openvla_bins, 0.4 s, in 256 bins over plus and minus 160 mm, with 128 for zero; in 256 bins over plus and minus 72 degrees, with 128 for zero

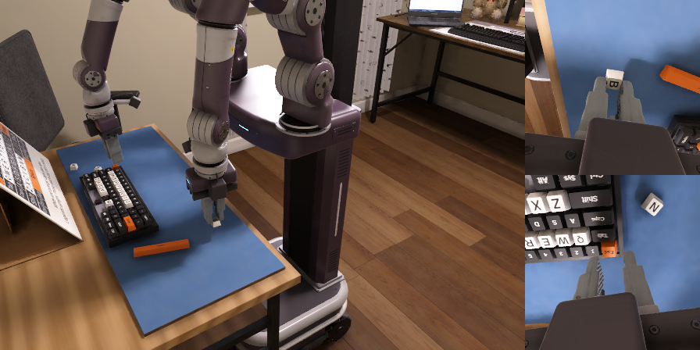R -393 -52 1143, 8 83 55, -59 -40 70, 25. L -107 86 936, -3 80 61, -90 24 -35, 15. Base. Camera 1399, -1 -84 -54

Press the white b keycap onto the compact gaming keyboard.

110 124 130 115 102 118 67 79 111 139 121 185 168 34 128 128 128
